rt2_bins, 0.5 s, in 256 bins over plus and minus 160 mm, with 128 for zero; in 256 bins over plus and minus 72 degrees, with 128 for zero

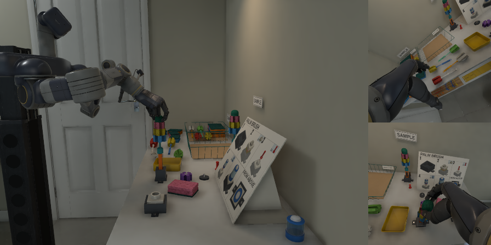R 495 -51 1035, 17 38 -91, 92 -39 0, 27, tips 15 24 124, 25 66 125, 6 66 125, -10 43 56, -22 42 51. L 292 407 1071, 0 0 -100, -100 0 0, 96, tips 15 12 123, 21 -106 124, 4 -106 125, -13 -107 122, -28 -104 102. Base. Camera 572 -1153 1204, 3 98 -17, 100 -3 -2

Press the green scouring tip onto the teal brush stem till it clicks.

0 120 117 158 128 128 128 153 126 107 133 129 142 130 128 141 131 128 128 129 128 128 128 128 128 128 128 128 128 0 128 128 128 128 128 128 128 128 128 128 128 128 128 128 128 128 128 128
